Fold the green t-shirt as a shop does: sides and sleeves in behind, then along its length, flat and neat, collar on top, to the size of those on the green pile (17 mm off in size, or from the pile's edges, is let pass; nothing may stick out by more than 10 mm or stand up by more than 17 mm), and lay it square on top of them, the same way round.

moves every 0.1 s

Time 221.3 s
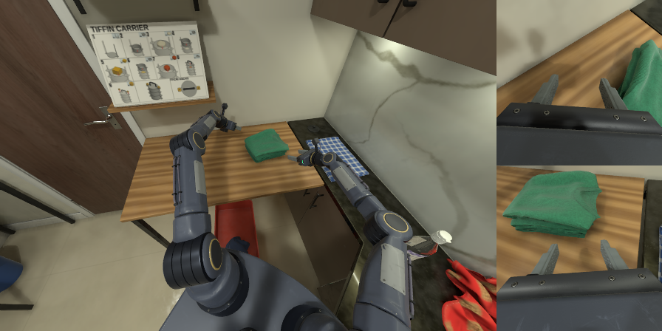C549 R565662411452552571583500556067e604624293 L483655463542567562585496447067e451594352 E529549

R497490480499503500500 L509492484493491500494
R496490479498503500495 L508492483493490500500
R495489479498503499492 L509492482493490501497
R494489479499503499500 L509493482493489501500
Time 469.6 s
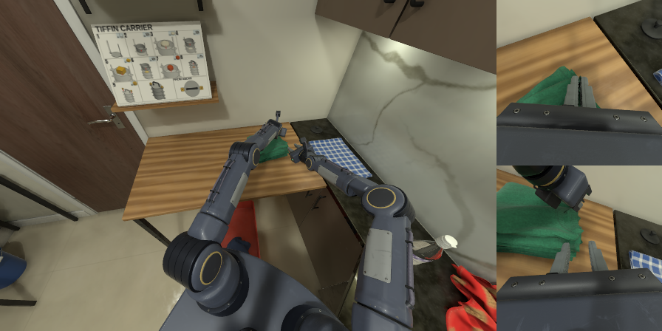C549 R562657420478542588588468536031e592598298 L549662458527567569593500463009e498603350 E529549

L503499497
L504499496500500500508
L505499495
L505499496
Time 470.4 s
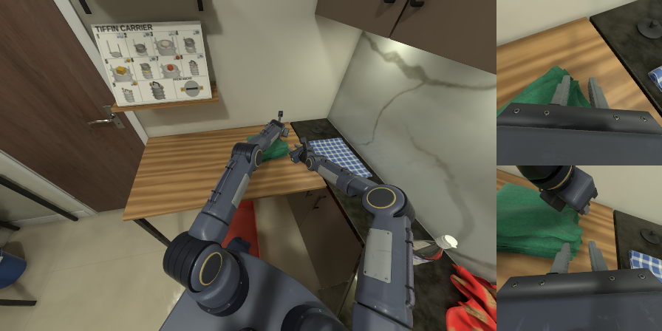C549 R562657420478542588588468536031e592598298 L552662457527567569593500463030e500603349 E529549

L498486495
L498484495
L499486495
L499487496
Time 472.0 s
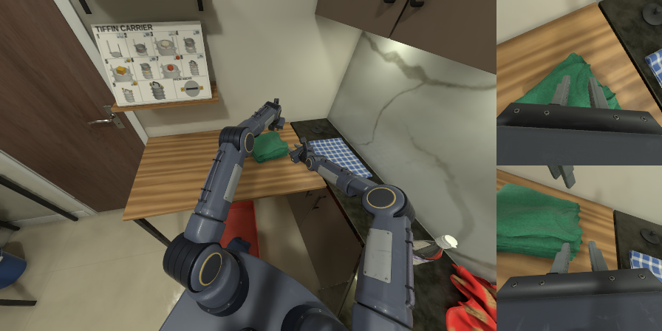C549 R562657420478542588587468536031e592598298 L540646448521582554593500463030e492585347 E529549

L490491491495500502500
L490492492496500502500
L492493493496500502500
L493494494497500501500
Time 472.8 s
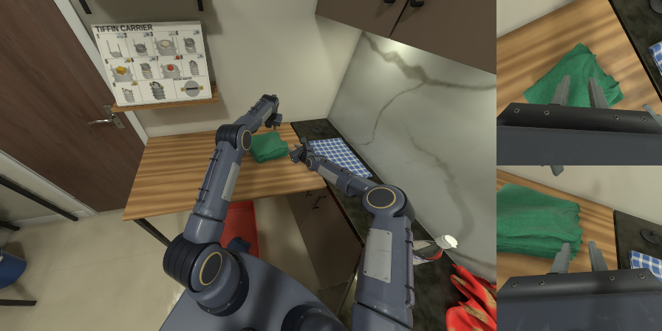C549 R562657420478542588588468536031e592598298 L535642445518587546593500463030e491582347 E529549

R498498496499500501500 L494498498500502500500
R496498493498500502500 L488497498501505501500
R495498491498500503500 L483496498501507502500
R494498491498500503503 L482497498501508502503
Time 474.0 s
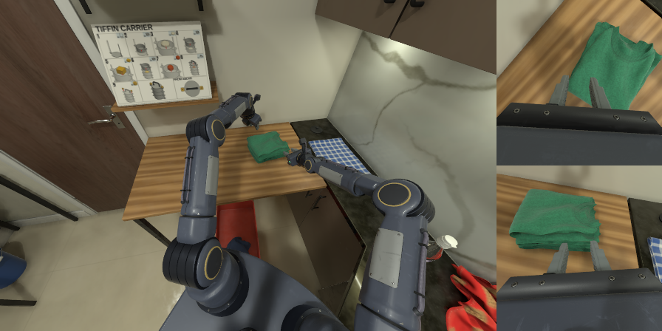C549 R555655409473548583591485539037e592587295 L510641445525588540573510432034e470576347 E529549

R492497488496500504500 L473501498501511504500
R493497488497501504500 L474501498501510504500
R493497488497501504500 L476501498501510503500
R493498489497500504503 L477501498501509503505
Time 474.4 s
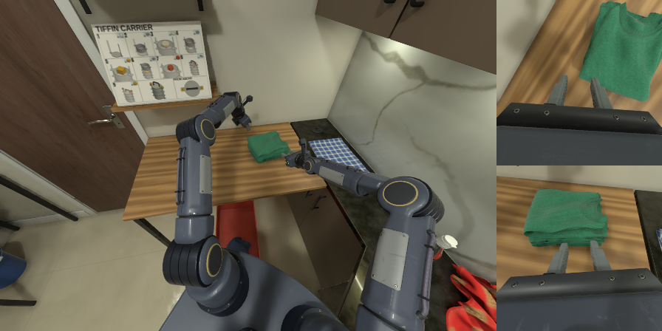C549 R552654404471551581592493538037e592583293 L498642445527589537560515422038e462577347 E529549

R494497490497500504500 L479502498500508502500
R495498490497500503504 L481502498500508502500
R495498491498500503500 L483502498501507502500
R496498492 L486501498501506502500
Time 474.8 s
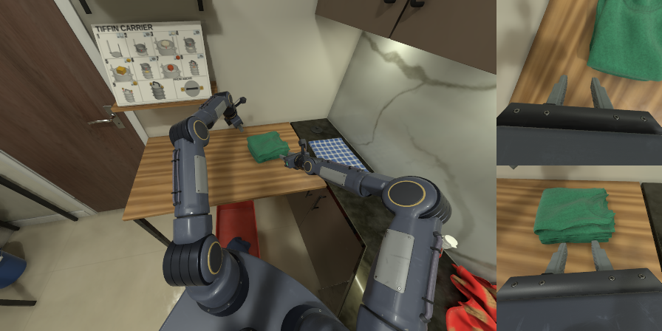C549 R549654400468553579592499538041e593581292 L490643444528589535550517415039e457579347 E529549

R499498496499500501500 L492500499
R499499498
hold
hold
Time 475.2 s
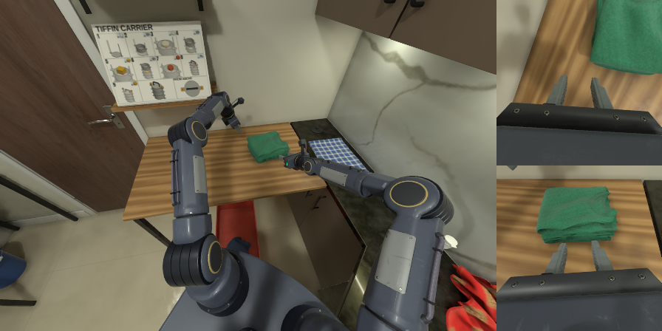C549 R548653400467553578592500538041e593580292 L487644445529590534548518414039e456580348 E529549

L500499498
hold
L500499498500500500540
L501499498500500500540
L501498498500500500540
L501498498500500500540
L500499498500500500540
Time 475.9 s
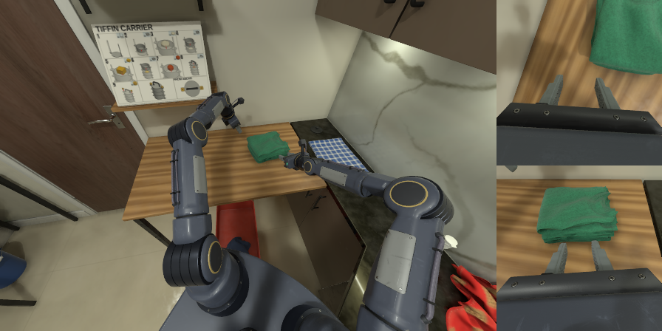C549 R548653400467553578592500538041e593580292 L488644444529590534548517414060e456580348 E529549

L500499499500500500540
L500499499500500500540
L501498498500500500529
hold
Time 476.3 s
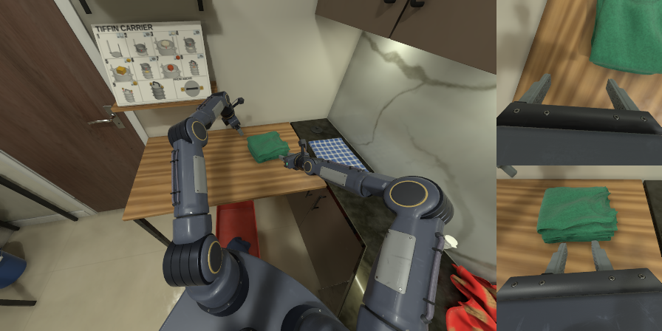C549 R548653400467553578592500538041e593580292 L488644444529590534548517414100e456580348 E529549

hold
hold
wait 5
R500499500499502503500
R500499501497504505500
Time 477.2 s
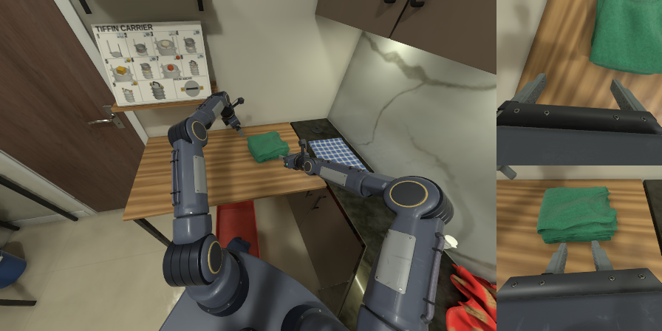C549 R548653400467553578593502537041e593581292 L488644444529590534548517414108e456580348 E529549

R500499502496506506500
R500499503496507506497
R499500503495508507500
R500500503495508508500
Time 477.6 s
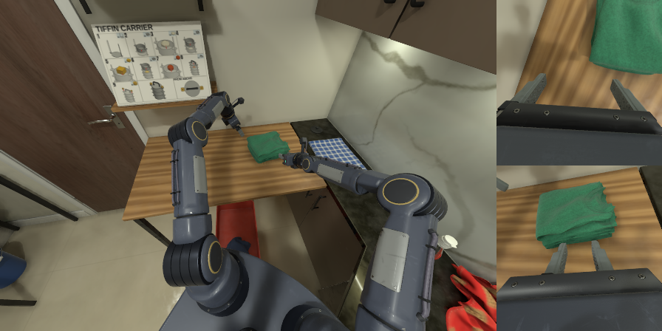C549 R548654402470556578595513527041e589579293 L488644444529590534548517414108e456580348 E529549

R500500503495508508500
R500500503494509509500
R499500504494510509500
R499501504494510509497
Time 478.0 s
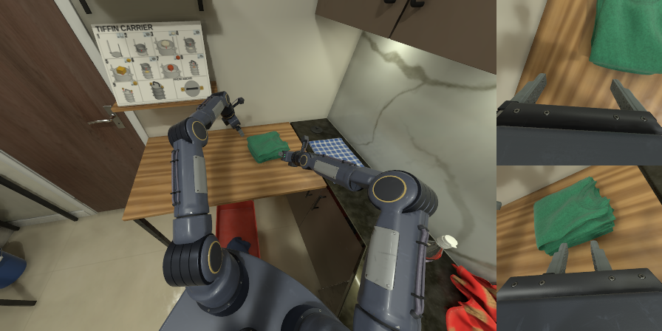C549 R548654404473559576595528512038e583578295 L488644444529590534548517414108e456580348 E529549

R499502504493510510500
R499502504493511510500
R499502504493511511500
R499502504493511511497
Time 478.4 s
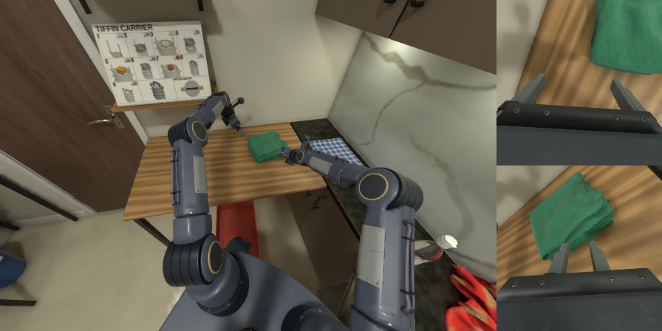C549 R547656406476563574590543493035e578578297 L488644444529590534548517414108e457580348 E529549

R500503505493511511500
R498503505493511511500
R499504504493511510500
R499503504493511510500
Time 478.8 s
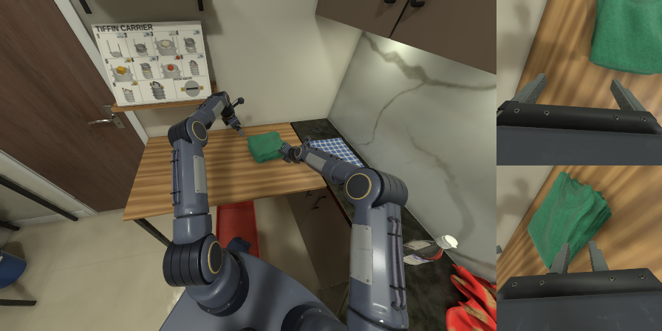C549 R547657409477567571579555473032e572580299 L488644444529590534548517414108e457580348 E529549

R499504504493511510500 L500499498
R499504504493511511496
R499504503493510511500
R499504503493510510495
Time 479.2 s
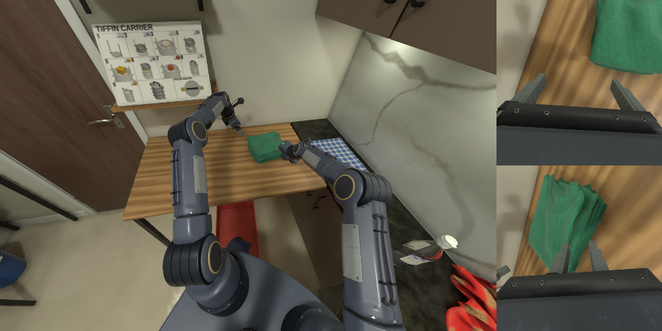C549 R546660411477571567563563455032e568584301 L488644444529590534548517414108e457580348 E529549

R499504503494510509500
R499505503494509508500
R499505503494509509500
R499504503495508508500
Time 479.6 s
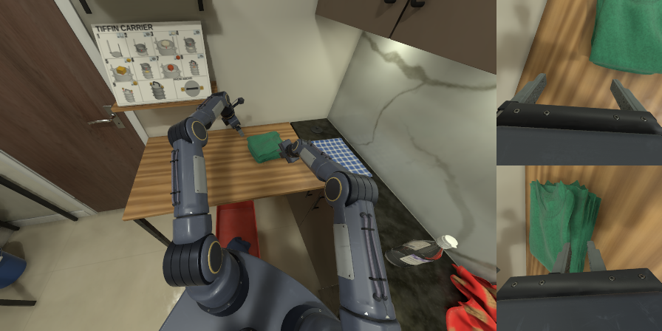C549 R546662413477574563547565440027e564588303 L488644444529590534548517414108e457580348 E529549

R499504502496508507500
R500503502496507507500
R499503502496506506497
R500502501497505505500
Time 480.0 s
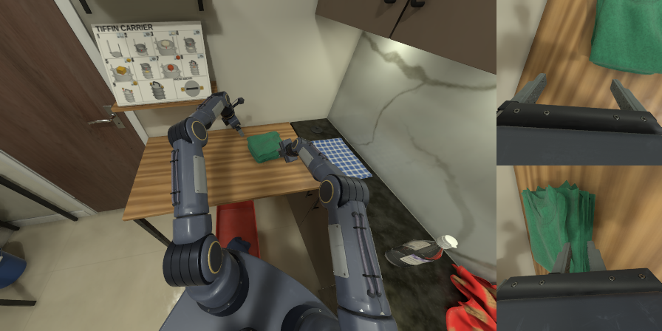C549 R545664415476576560533565432027e563593305 L488644444529590534548517414108e456580348 E529549

R499501499498503503500
R501499499
hold
hold
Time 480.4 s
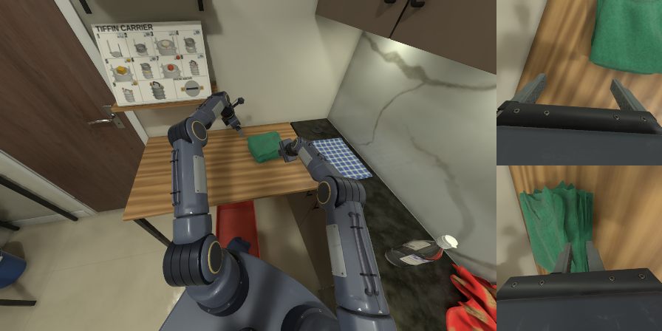C549 R545665415475577559530564429024e562595305 L488644444529590534548517414108e456580348 E529549

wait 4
R501499498
hold
hold
hold
R500500500
R499501501
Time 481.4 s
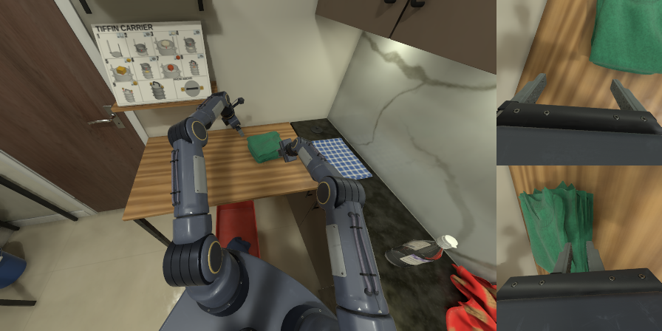C549 R545665416475577559530564429024e562595305 L488644444529590534548517414108e456580348 E529549

R498502502
R498502502
R498502503
R498502503
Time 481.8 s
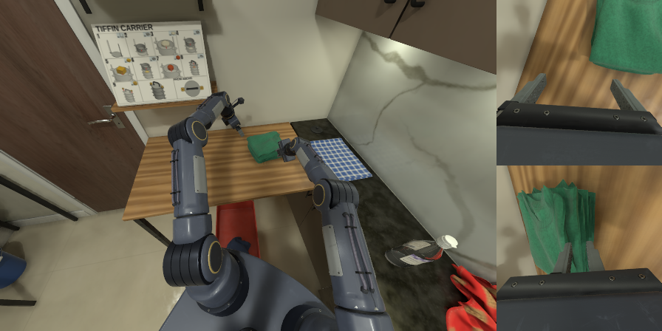C549 R544666417475577559530564429024e561599306 L488644444529590534548517414108e456580348 E529549

R498502502
R498502501
R499500501
R499500501500500501497
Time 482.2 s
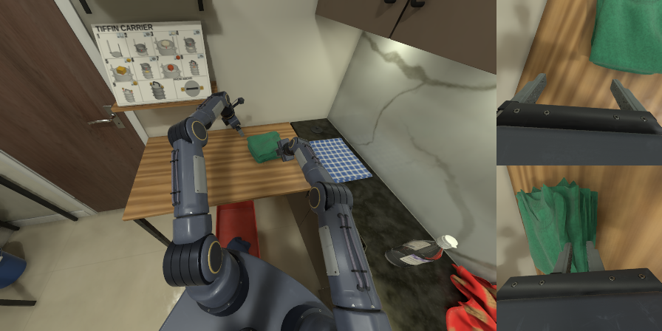C549 R543667419475577559530564429024e560604307 L488644444529590534548517414108e457580348 E529549

R499499501
R499500501
R499500500
hold
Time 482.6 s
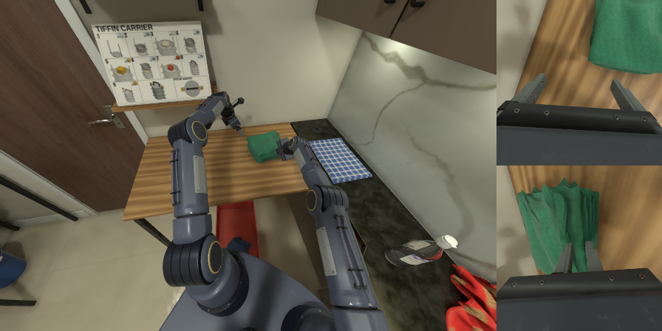C549 R543667420475577559529564429021e559608308 L488644444529590534548517414108e457580348 E529549

hold
R500500498500500500497
hold
R500500498
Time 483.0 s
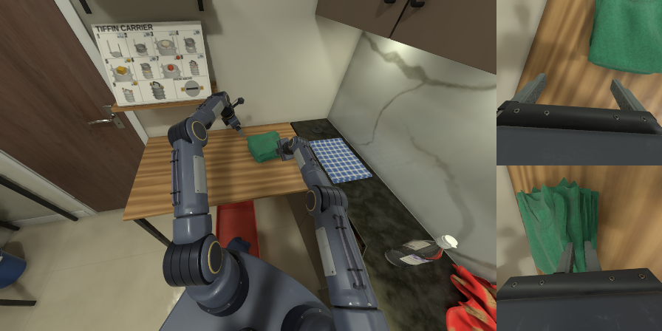C549 R543668420475577559529564429018e559609308 L488644444529590534548517414108e457580348 E529549

R500500499
hold
hold
R500500498
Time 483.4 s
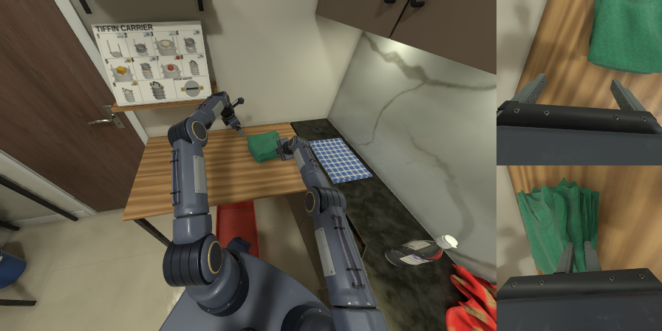C549 R543668421475577559529564429018e558611308 L488644444529590534548517414108e457580348 E529549

R499500498501500500494
hold
R499500498500500500494
hold
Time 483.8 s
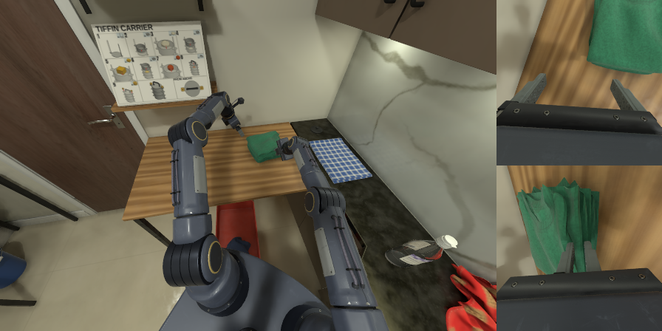C549 R542668421475577559529564429012e558611308 L488644444529590534548517414108e457580348 E529549

R500500498
hold
hold
hold
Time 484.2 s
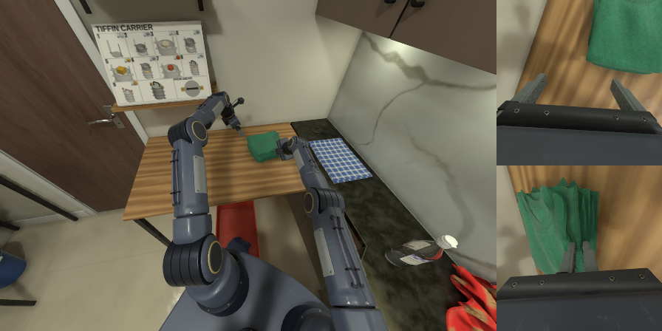C549 R542668421475577559529564429012e558612308 L488644444529590534548517414108e457580348 E529549

R500499498
hold
R500499498500500500494
R500500498500500500494
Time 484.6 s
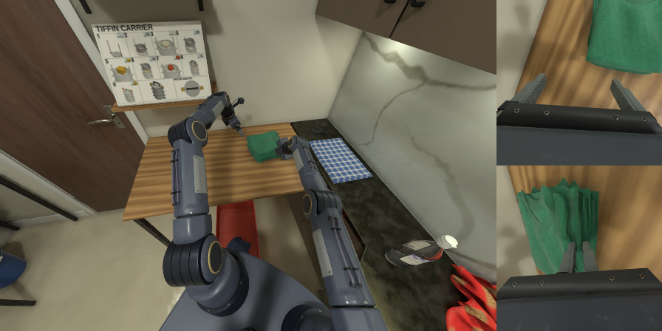C549 R542668421475577559529564429012e558615308 L488644444529590534548517414108e457580348 E529549

R500500498501500500494
hold
hold
hold
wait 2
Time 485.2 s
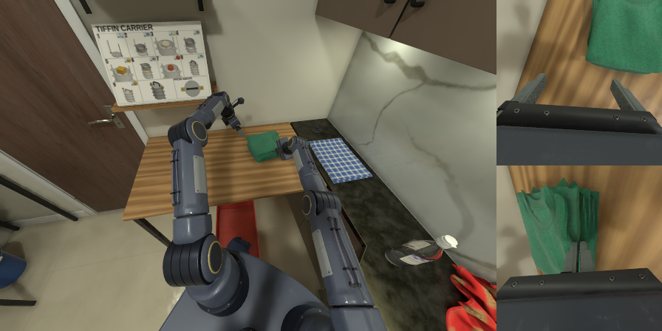C549 R542668422475576560529565430003e557616308 L488644444529590534548517414108e457580348 E529549

hold
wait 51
R500499497
R500498497
R501497496
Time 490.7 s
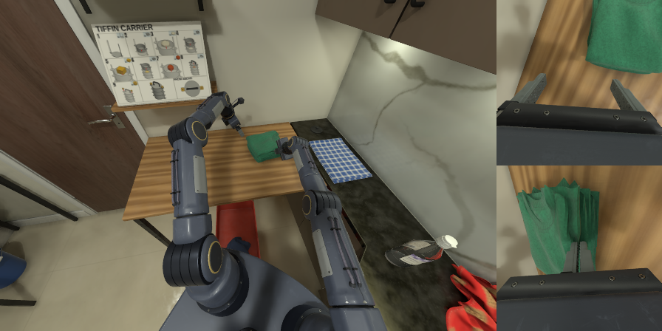C549 R542668422475576560529565430003e557615308 L488644444529590534548517414108e457580348 E529549

R501497496
R501496496
R501498495
R501498495
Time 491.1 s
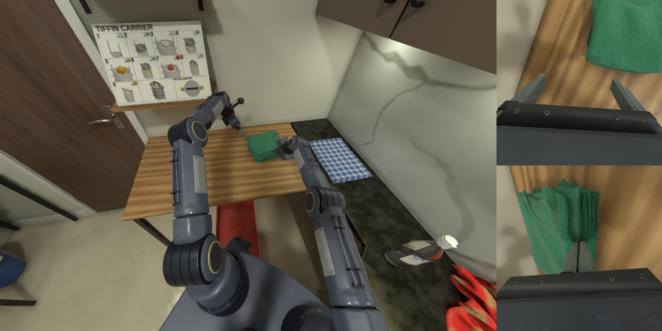C549 R543667421475576560529565430003e558610308 L488644444529590534548517414108e457580348 E529549

R501499495
R501499495
R502499495
R502499495
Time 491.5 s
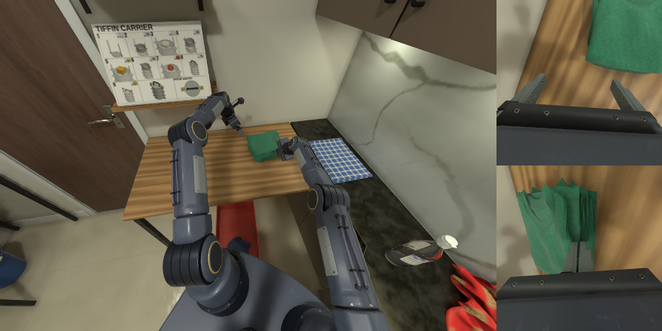C549 R543667420475576560529565430003e559606307 L488644444529590534548517414108e457580348 E529549

R502498495
hold
R501499496
hold
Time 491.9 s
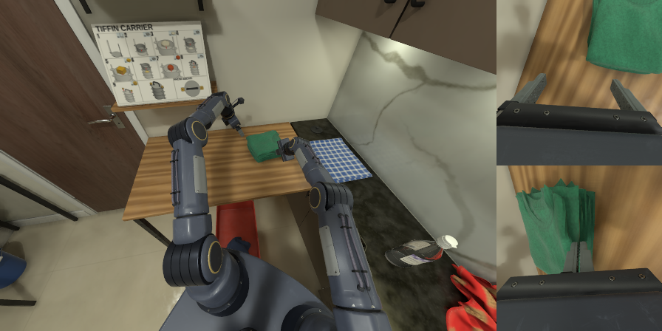C549 R543667419475576560529565430003e560604307 L488644444529590534548517414108e457580348 E529549

hold
hold
hold
R501499497
R501499496
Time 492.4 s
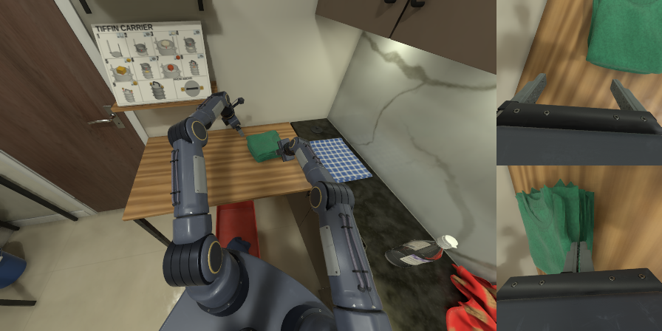C549 R543667419475576560529565430003e560603307 L488644444529590534548517414108e457580348 E529549

R502498495
R502499495
R501499495
R501498496
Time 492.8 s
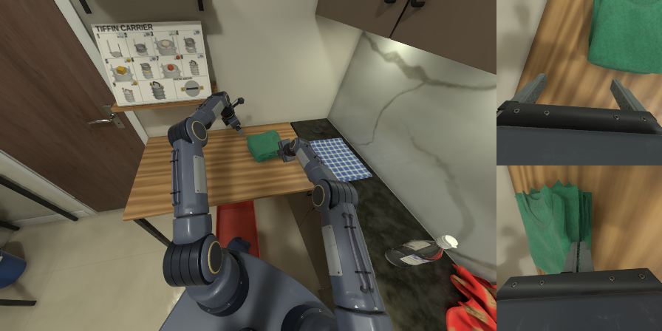C549 R544667418475576560529565430003e561601307 L488644444529590534548517414108e457580348 E529549

R501498496
R502499496
hold
R501499497
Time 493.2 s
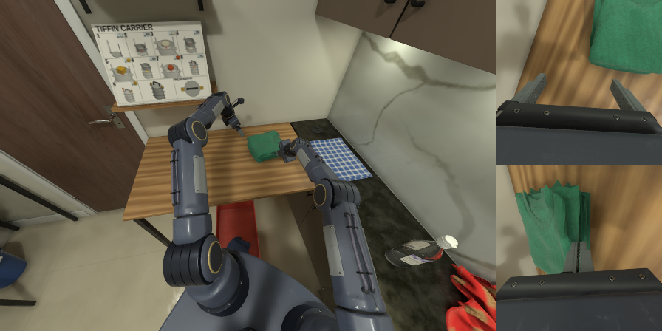C549 R544667417475576560529565430003e561599306 L488644444529590534548517414108e457580348 E529549

hold
hold
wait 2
R500499499
hold
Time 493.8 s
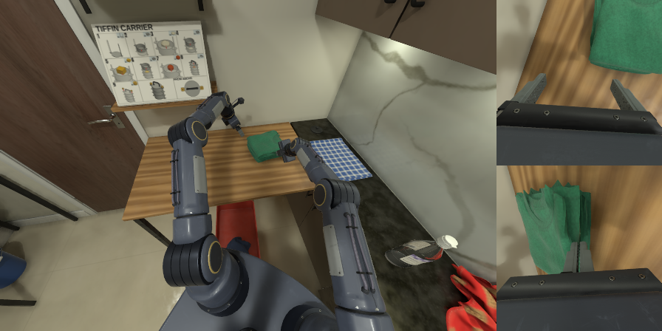C549 R544667417475576560529565430003e561599306 L488644444529590534548517414108e457580348 E529549

R500499500
R499499500
R499500500
R499500500
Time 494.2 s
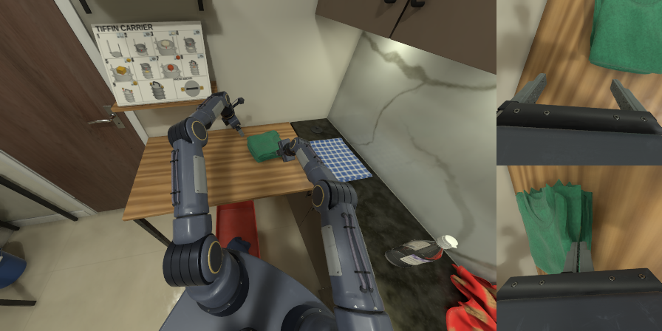C549 R544667418475576560529565430003e561601307 L488644444529590534548517414108e457580348 E529549

R500499500
R500499500500500500514
hold
hold
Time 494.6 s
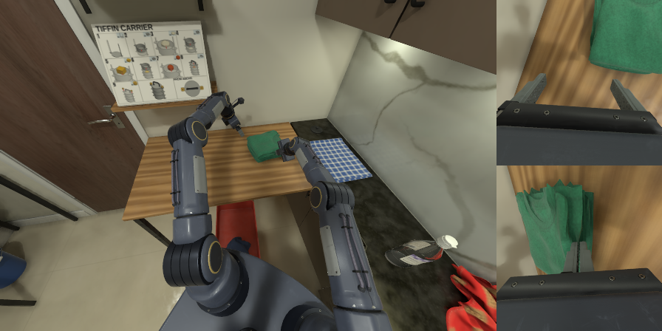C549 R544667419475576559529565430004e560603307 L488644444529590534548517414108e457580348 E529549

hold
hold
hold
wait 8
R501498496
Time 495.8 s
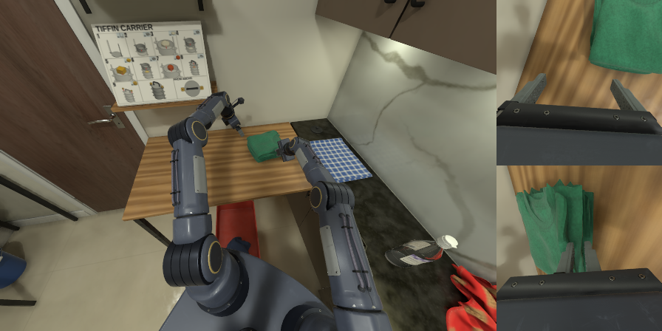C549 R544667419475576559529565430017e560603307 L488644444529590534548517414108e457580348 E529549

R502497494500500500503
R503495492
R504495490500500500505
R504495490
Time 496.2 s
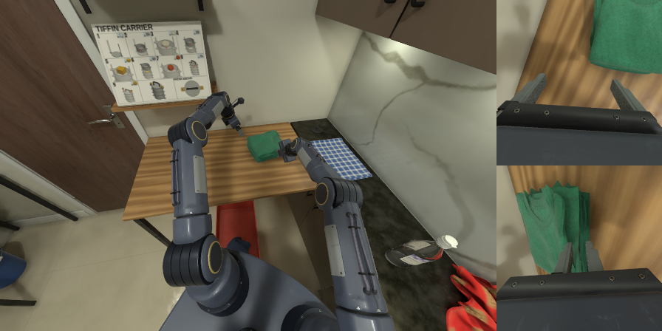C549 R545666416475576559529565429022e562597306 L488644444529590534548517414108e456580348 E529549

R504495490
R503495490
R503495490500500500503
R503496491
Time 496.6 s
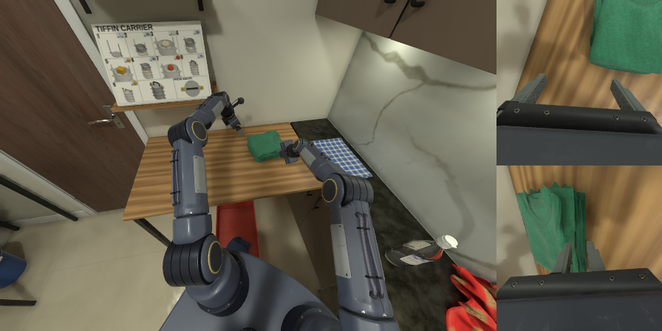C549 R546664412475576559529565430025e564591304 L488644444529590534548517414108e456580348 E529549

R503496493
hold
hold
hold
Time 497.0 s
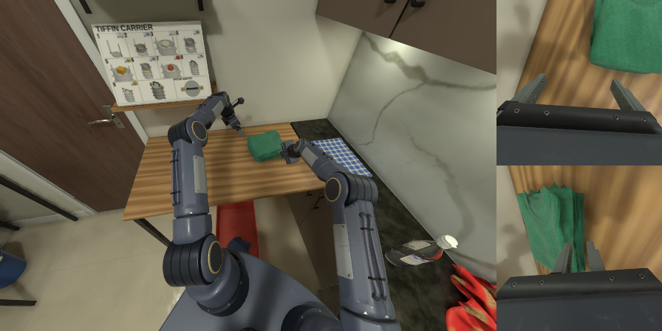C549 R546664411475576559529564429025e565588303 L488644444529590534548517414108e456580348 E529549

R504497496502498497500
R507494494504495495504
R509492493505493494500
R511492493505493493506
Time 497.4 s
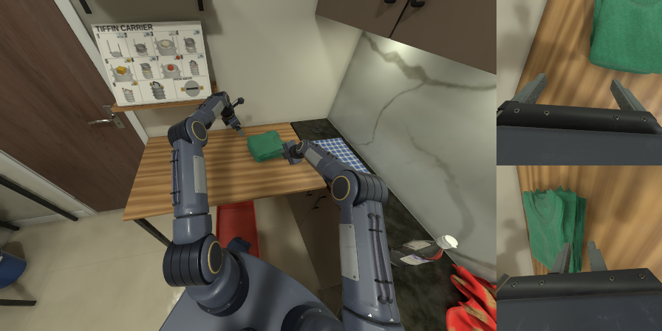C549 R549661409476575562539566436031e568585302 L488644444529590534548517414108e456580348 E529549

R511492491505492492500
R512491491506491491503
R513491491506491491500
R514491490507490490503
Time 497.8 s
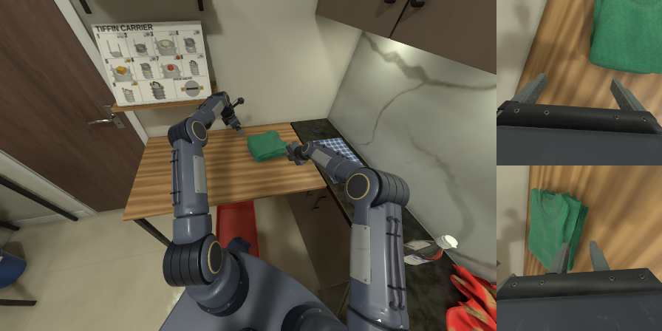C549 R555658406477572565556564448037e573579298 L488644444529590534548517414108e456580348 E529549

R515491490507489490500
R515491490507489489503
R515492489507489489500
R515492488508488489503
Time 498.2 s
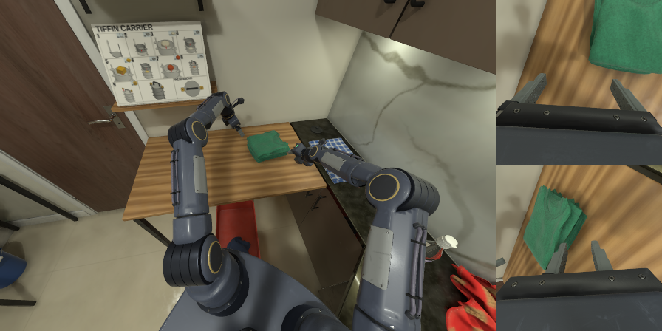C549 R561655402478569569574558466043e582575294 L488644444529590534548517414108e456580348 E529549

R516492489508488489500
R515492489508488489503
R515493489508488488500
R516494489508488488503
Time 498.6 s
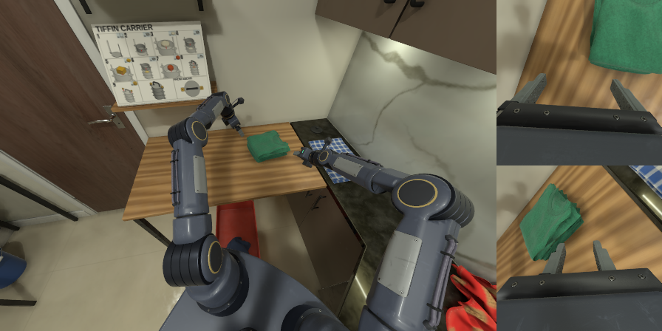C549 R567652398476564573588547487049e592574289 L487644444529590534548517414108e456580348 E529549

R516495489508488489500
R516495488508488489503
R514495488508489489500
R514495489508489489503
